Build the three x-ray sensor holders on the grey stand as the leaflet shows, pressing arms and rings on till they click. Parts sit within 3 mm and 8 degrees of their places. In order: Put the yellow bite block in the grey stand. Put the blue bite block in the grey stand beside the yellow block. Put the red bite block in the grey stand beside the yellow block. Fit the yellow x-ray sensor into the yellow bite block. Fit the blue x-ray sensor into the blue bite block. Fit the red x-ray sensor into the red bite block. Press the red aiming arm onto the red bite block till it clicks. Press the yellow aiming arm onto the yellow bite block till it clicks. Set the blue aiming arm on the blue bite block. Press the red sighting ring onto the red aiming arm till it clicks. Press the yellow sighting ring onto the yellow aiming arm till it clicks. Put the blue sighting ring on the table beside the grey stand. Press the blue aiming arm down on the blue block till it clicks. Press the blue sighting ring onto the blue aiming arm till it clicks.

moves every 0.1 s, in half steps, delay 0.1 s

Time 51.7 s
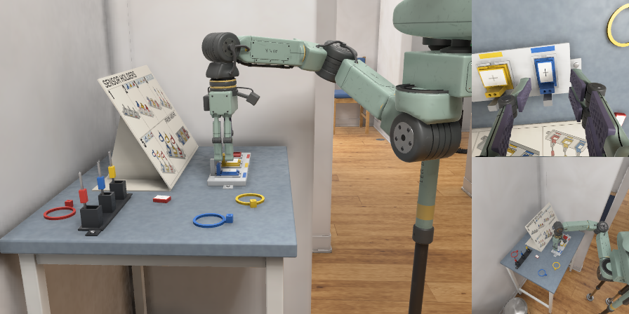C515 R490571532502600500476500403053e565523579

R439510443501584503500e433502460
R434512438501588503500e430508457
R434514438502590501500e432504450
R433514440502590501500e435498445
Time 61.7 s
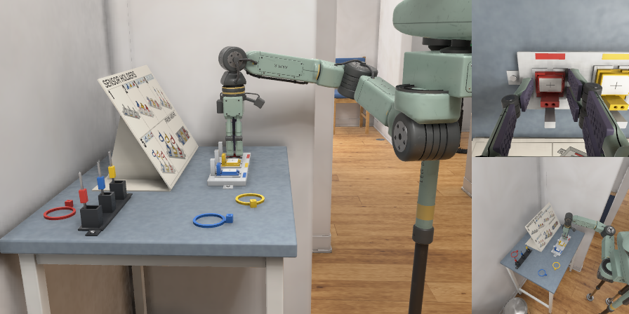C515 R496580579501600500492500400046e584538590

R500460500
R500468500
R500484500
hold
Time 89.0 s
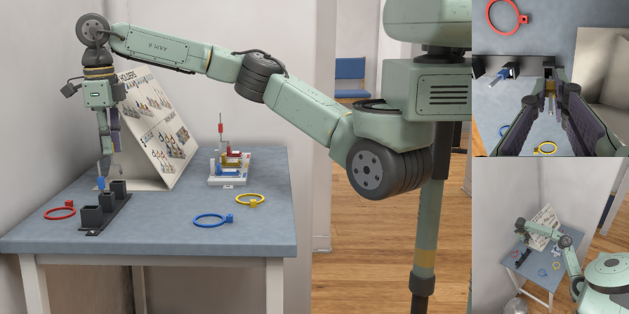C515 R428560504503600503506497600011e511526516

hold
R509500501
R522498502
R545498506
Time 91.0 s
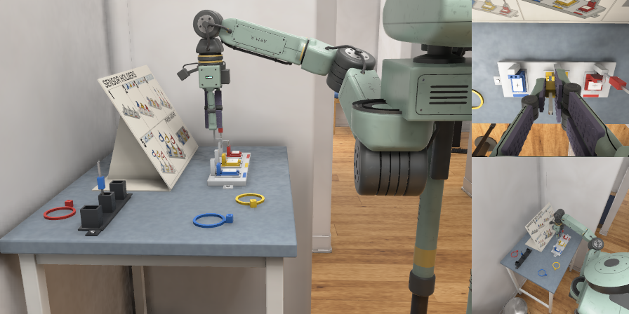C515 R483558555501600500508500600011e565526534

R505512512
R501506503
R500502500
hold
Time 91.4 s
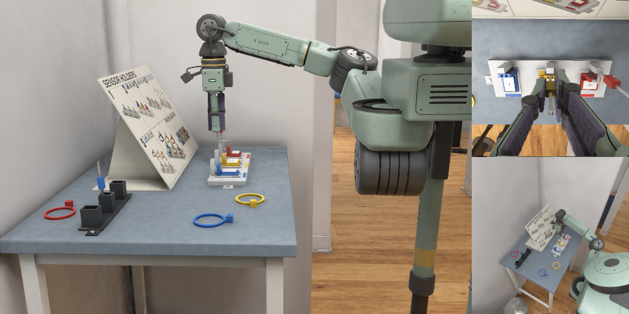C515 R484560558501600501508499600011e567526534

hold
R498506499
R497510501499500502500
R497514501
R497514501
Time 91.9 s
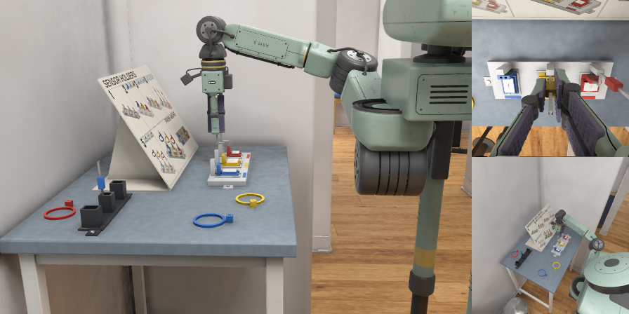C515 R484562558500600500508500600011e567527534

R498514499
R500510500
R502510501
R502510501
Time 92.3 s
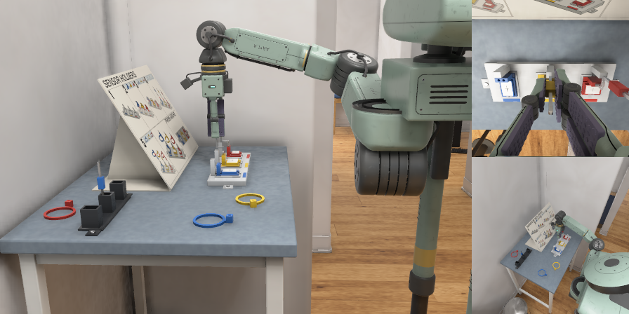C515 R484565558500600500508500600011e568529535

R500508500
R500506500
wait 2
R500508500
R500512500
R503516499
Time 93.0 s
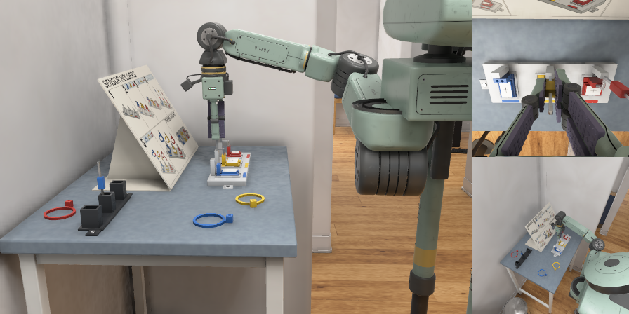C515 R484565558500600500508500600011e568529535

R503522499
R504526500
R504532500
R504534500
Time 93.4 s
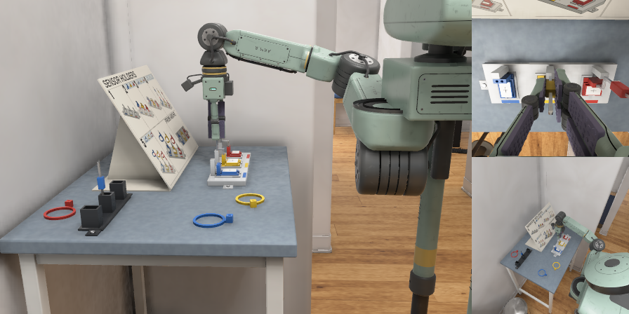C515 R484566558499600501508499600011e568529535

R504538500
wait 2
R502528501
R502520501498500499500
R500510500500500500500
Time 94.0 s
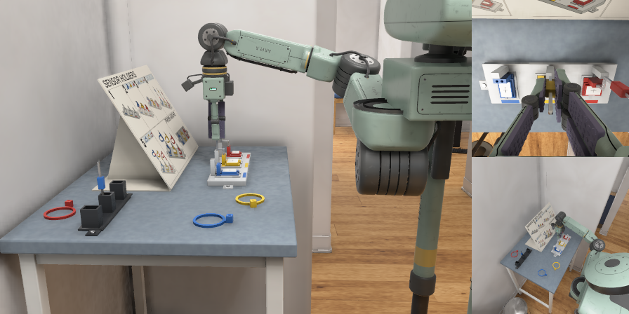C515 R484566558499600501508499600011e568529535

R500502500500500500519
R500500500
hold
hold
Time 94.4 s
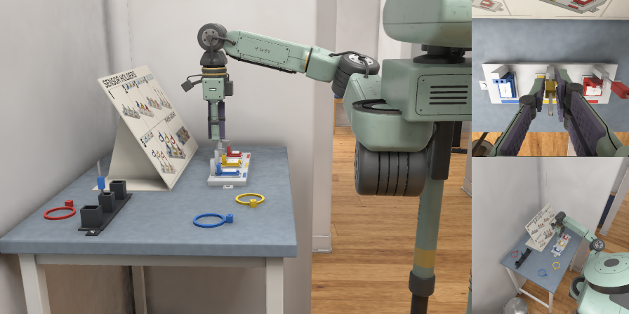C515 R484566558499600501508499600019e569529535

hold
R500500500
R500498500
R498488499
R497474501
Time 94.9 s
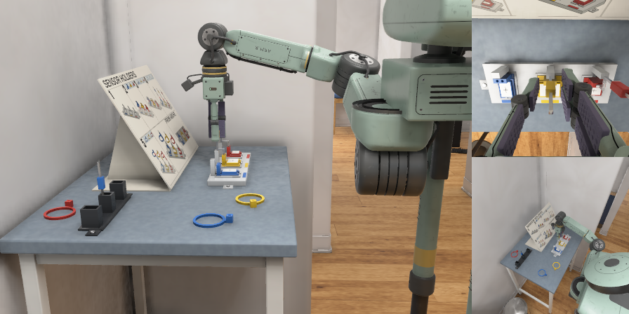C515 R484565558499600501508499600030e569529535

R493452500
R486434501
R486438501
R490454501e475488495
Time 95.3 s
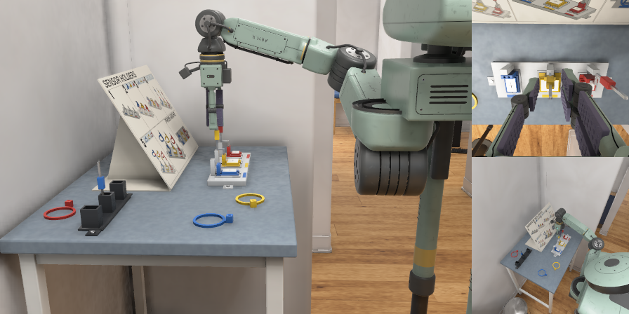C515 R483556558499600501508499600030e565524533

R496478500e487502499
hold
R500500500
hold
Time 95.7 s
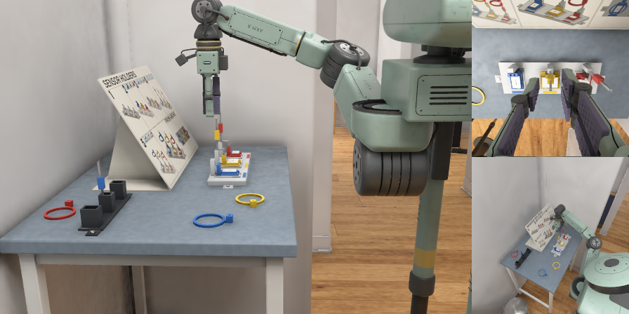C515 R481549558499600501508499600030e561523533

R500502500500500500492
R502506501
R502512501
R504520500
R504530500
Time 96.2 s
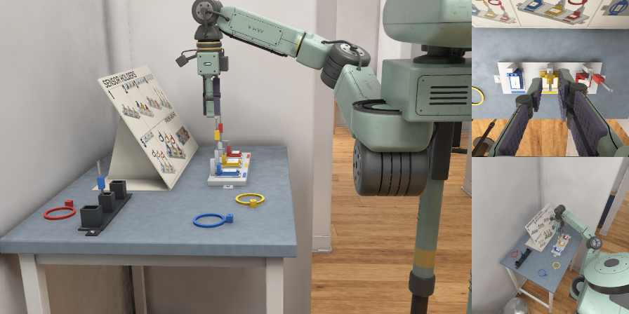C515 R481551558499600501508499600022e562523533

R506534501499500502500
R506532501
R504522500
R503514499
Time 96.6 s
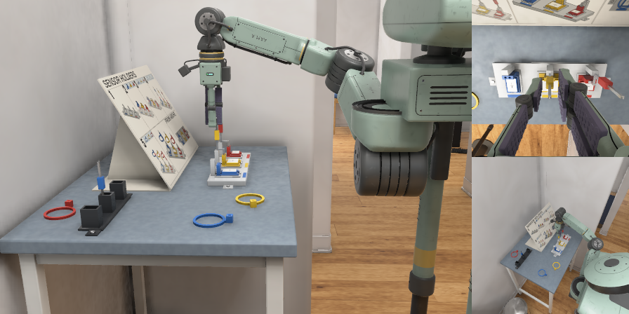C515 R483557558498600501508500600022e565527534

hold
R502502501
R500500500500500500478
hold
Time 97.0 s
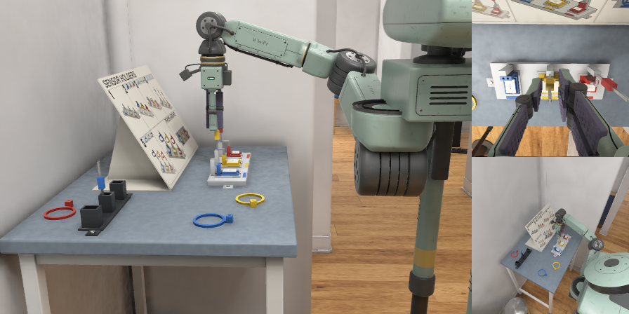C515 R483559558498600501508500600022e566528535

hold
hold
hold
hold
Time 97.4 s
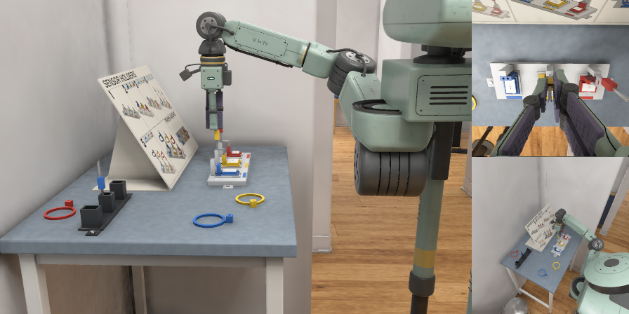C515 R483559558498600501508500600004e566528535

hold
hold
hold
hold
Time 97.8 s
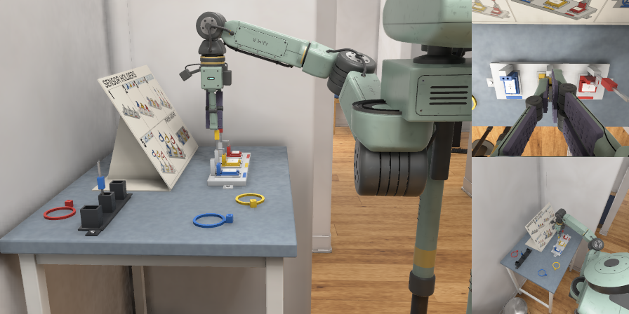C515 R483559558498600501508500600003e566528535

hold
R500502500498500499500
hold
R499502502499500497500
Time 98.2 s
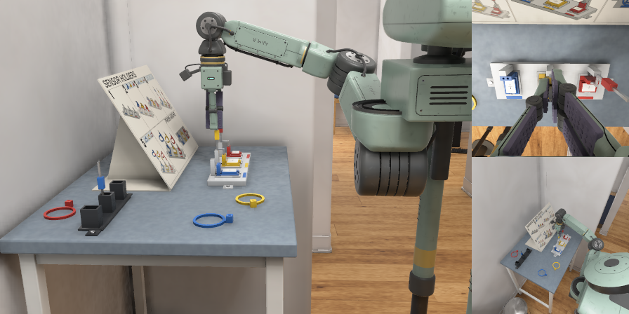C515 R483559558498600500508500600003e566528535

hold
hold
R500502500
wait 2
R500504500
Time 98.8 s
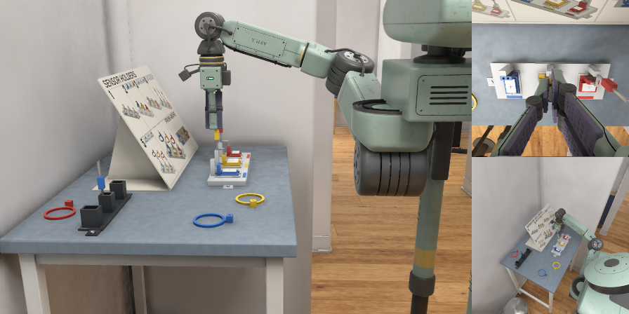C515 R483559558499600500508500600003e565528535

R500508500
R500514500
R502520501
R502526501
R502532501
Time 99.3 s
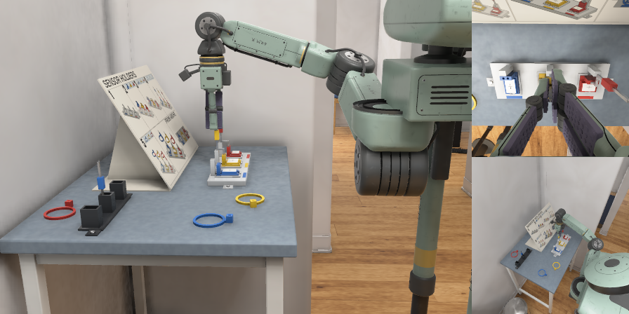C515 R483559558499600500508500600003e565528535

R502534501
R502536501
hold
hold
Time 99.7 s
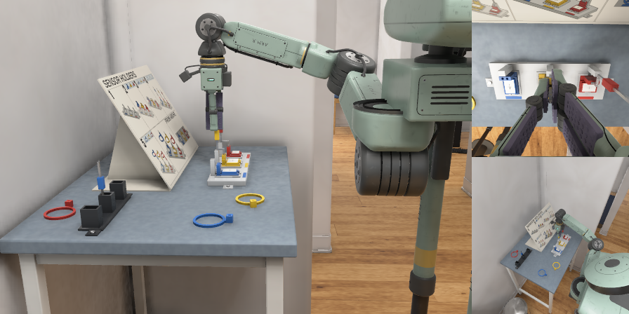C515 R483560558499600501508499600003e566528535

R502524501
R500516500498500499500
R500508500
R500500500500500500520
R500498500
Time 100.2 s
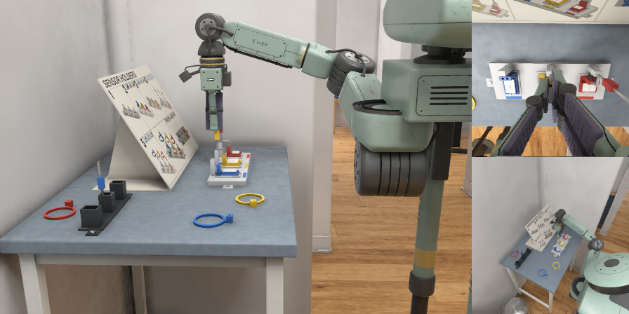C515 R483560558499600501508499600003e566528535

hold
hold
hold
hold
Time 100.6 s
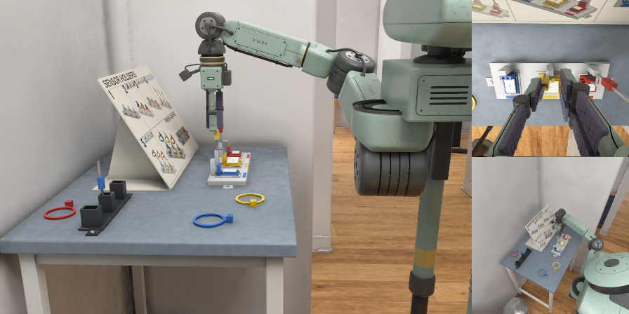C515 R483559558499600501508499600026e566528535

R500500500
R495486501
R488470500
R484458500
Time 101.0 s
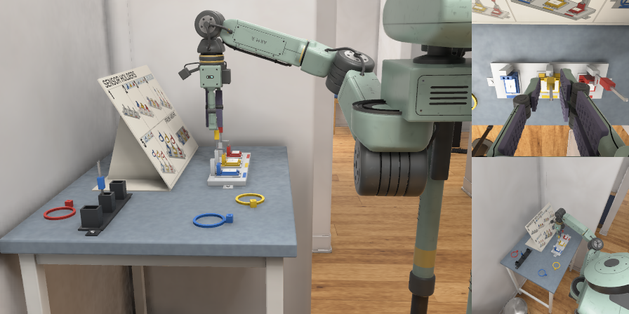C515 R482557558499600501508499600026e565527534

R487460502
R493476500
hold
hold
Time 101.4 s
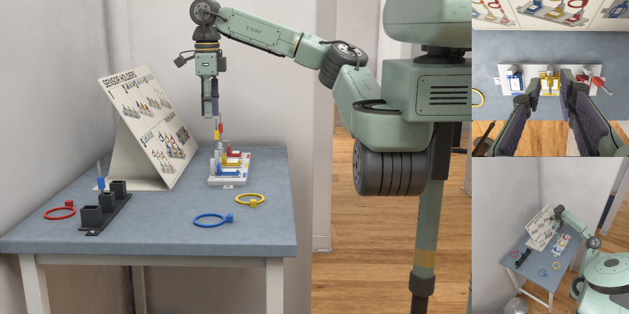C515 R480550558499600501508499600026e561523533

hold
R498496499500500500506
R497490494
R491486476
R483486458
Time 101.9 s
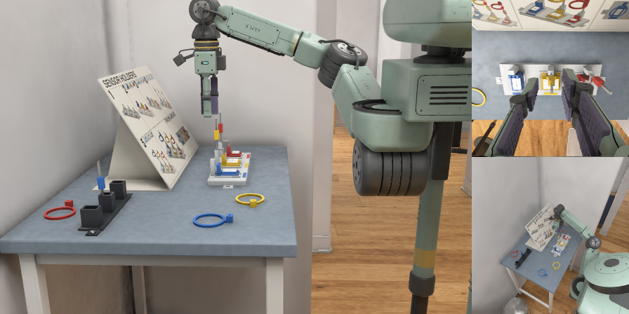C515 R480549557499600501508499600032e560523533

R476490435
R468496416e478504501
R465504402499500497500
R462510396
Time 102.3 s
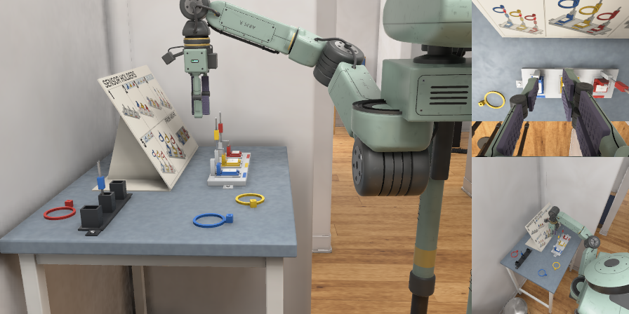C515 R474547542499600501508499600032e558521532

R460510395498498499500
R458508394
R451508399497500498500
R440510409
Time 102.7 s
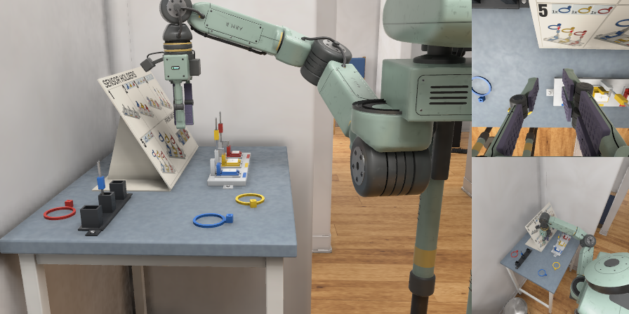C515 R465550519501600501507499600032e550520530

R427512419498498499500
R418510431498498499500
R409510437
R405510441
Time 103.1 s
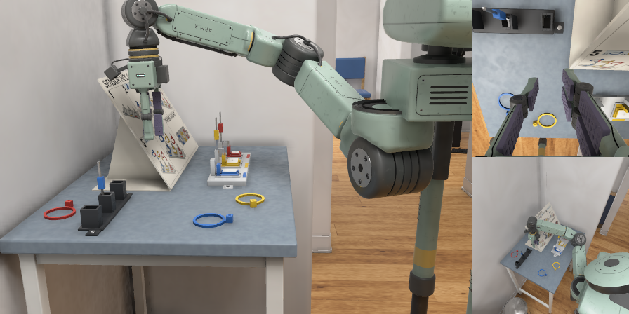C515 R449552502503600499506501600032e533519525

R399510443500500500500
R404512446500498500500
R415518452
R427528459499500502500
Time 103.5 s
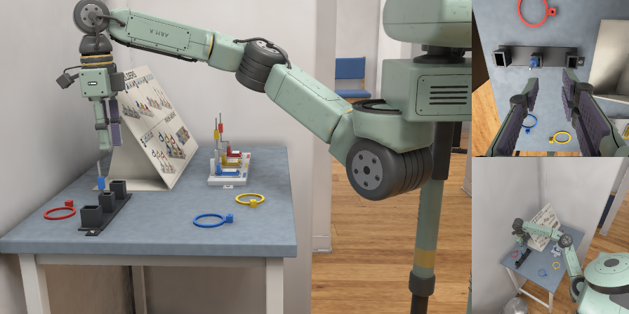C515 R428554490504600499506501600032e512520513

R448540474
R465550484500500500500
R482554494
R495548497
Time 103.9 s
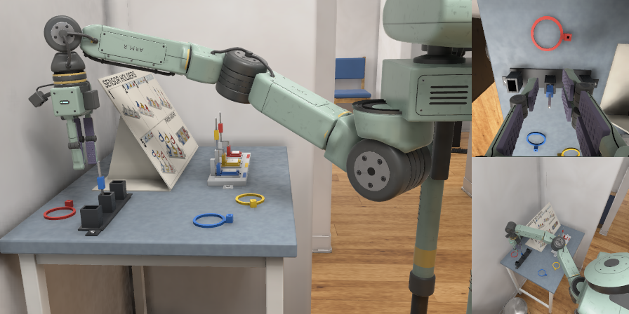C515 R418563484504600498506501600032e501524505

R501532503
R501518503
R500510500
hold
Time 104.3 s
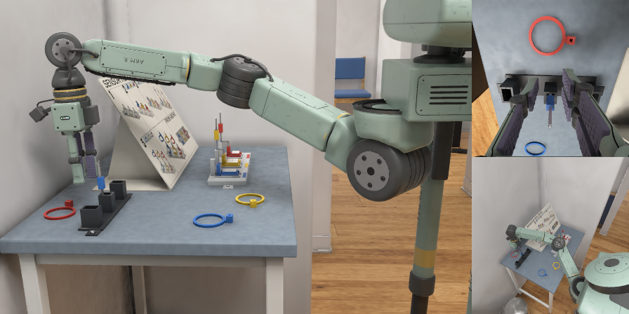C515 R418569484504600499506501600032e501527507

R500502500
hold
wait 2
R509504501501500503500
R521510501
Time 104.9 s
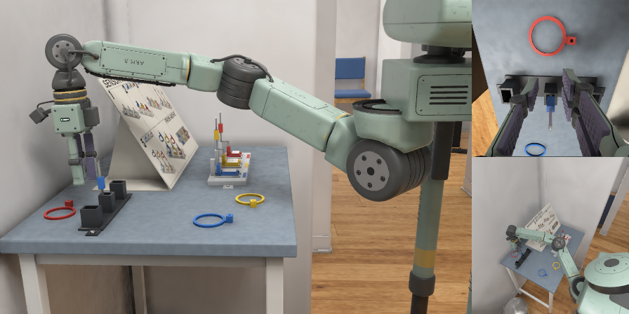C515 R418570484504600499506501600032e501528507

R532512500501500503500
R536514498502502501500
R532512498
R522508499500500500500
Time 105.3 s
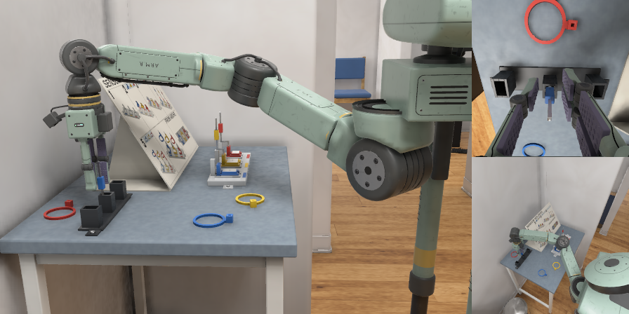C515 R425573484502600500507500600032e507528513

R512504500
hold
hold
R500500500500500500468
hold
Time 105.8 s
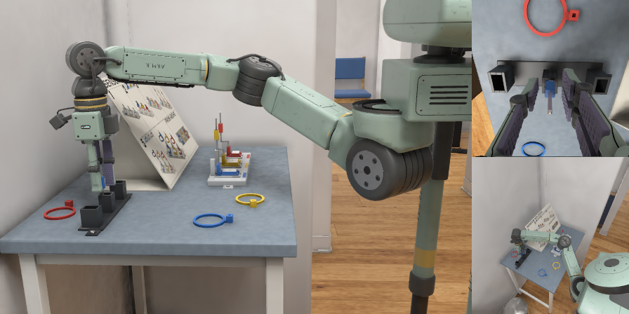C515 R427573484502600500507500600032e509528515

hold
hold
hold
hold
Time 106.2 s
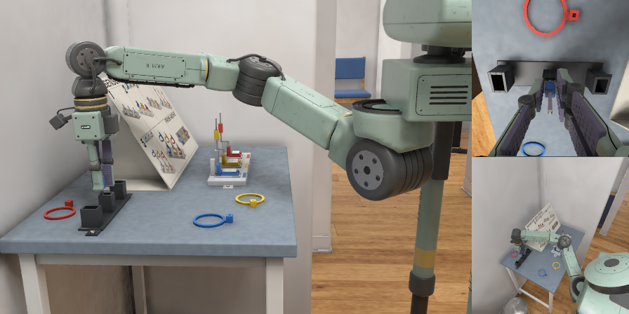C515 R427573484502600500507500600013e509528515

hold
hold
hold
hold
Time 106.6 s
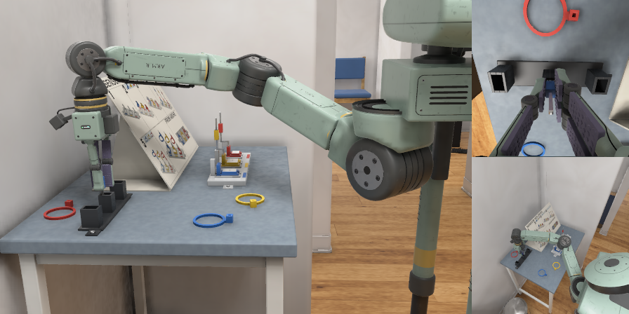C515 R427573484502600500507500600011e509528515

R500498500
R500492500
R499480502
R500458500
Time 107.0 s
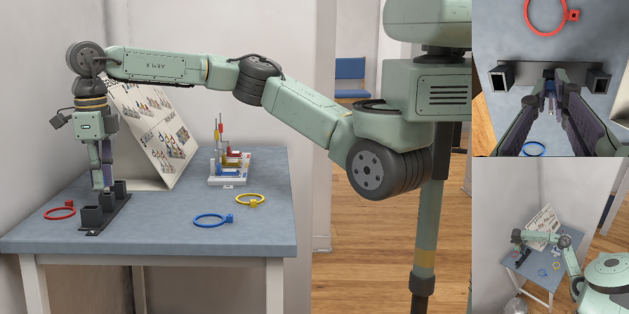C515 R427573484502600500507500600011e509527515

R500444500
R500444500
R500458500
R500480500
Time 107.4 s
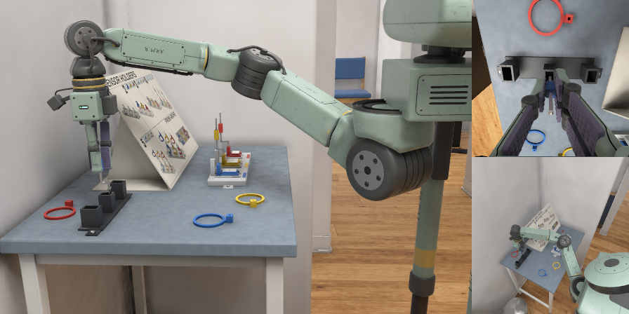C515 R427562484501600500507500600011e509523512

R500494500
hold
hold
R508500507
R517498515
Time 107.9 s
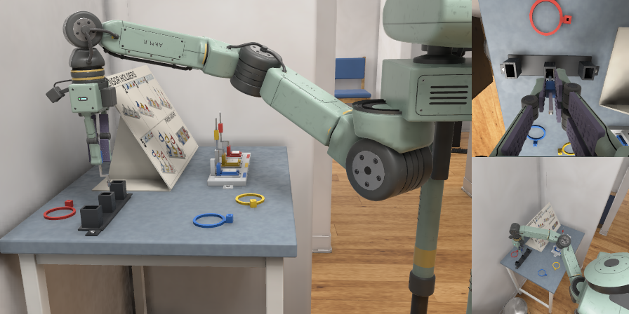C515 R427560484502600500507500600011e509522511

R533496531
R548496545
R564496561
R576496573
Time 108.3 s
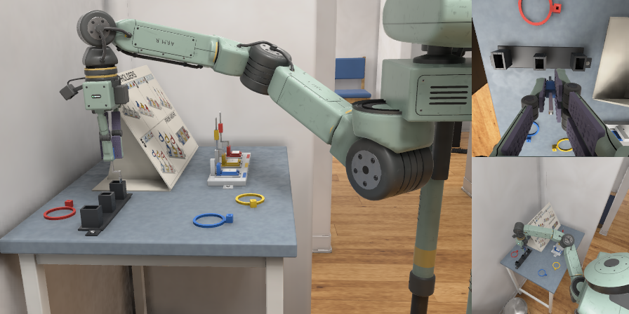C515 R434559490501600500506500600011e516521517

R582496577
R584494578500500500500
R582494577
R584494578
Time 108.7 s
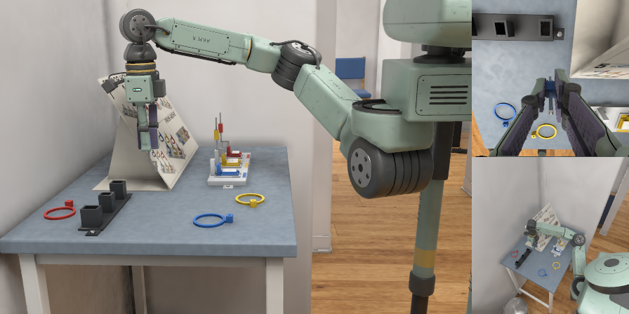C515 R451558506500600500507500600011e535521527

R585494580
R582496577500502500500
R576500573
R571504565
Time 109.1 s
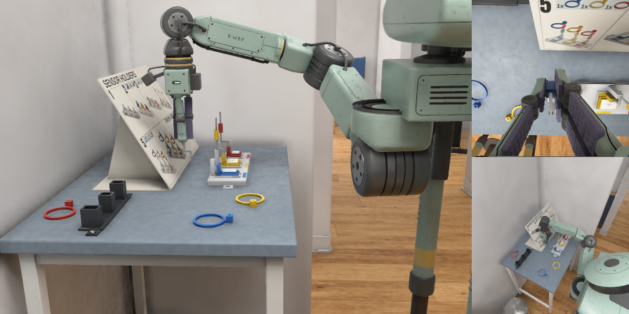C515 R468557523500600500507500600011e554523532

R554510550
R539514537
R520514521
R508510507502500501500
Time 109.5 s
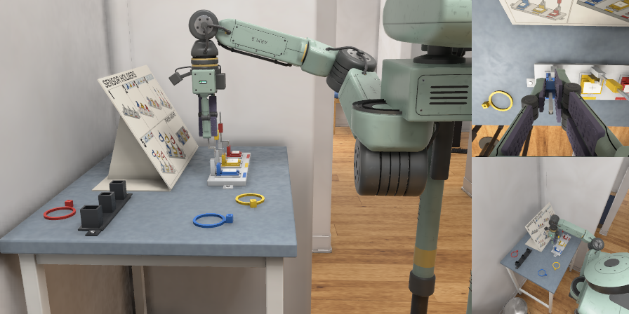C515 R481559534500600500507500600011e567526534

R502508501
hold
hold
hold
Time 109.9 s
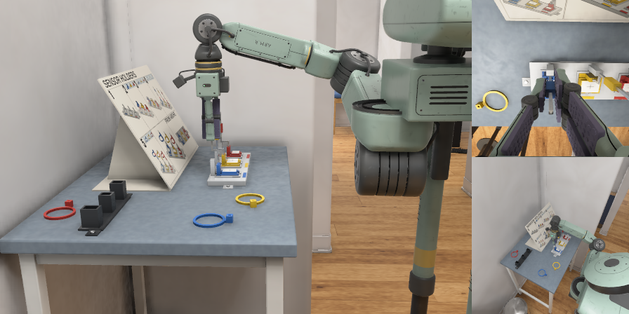C515 R482561535499600501508499600011e568527534

R500504500
R500510500501498503500
R500514500
R500512500501500503500
R500512500
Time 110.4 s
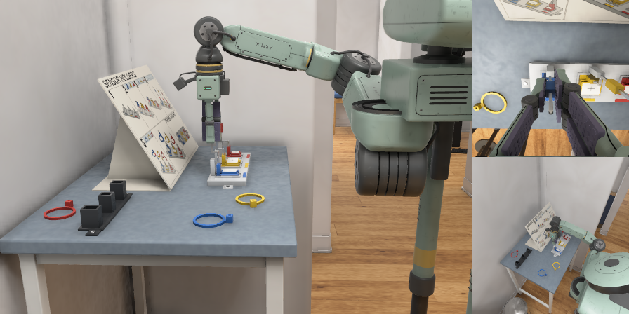C515 R482562535498600501507499600011e569528535

R500510500499500502500
R503512499
R503516499
R503518499
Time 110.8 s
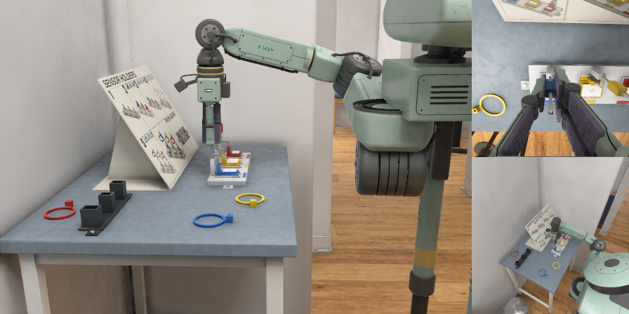C515 R482564535497600501507499600011e570529535

hold
R502520501
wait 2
R502516501
R502512501
R500504500
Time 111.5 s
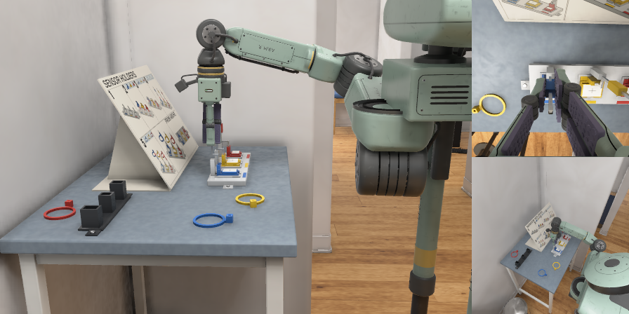C515 R482564535496600501507499600011e570530535

R500496500
R500492500
R500490500
R500492500
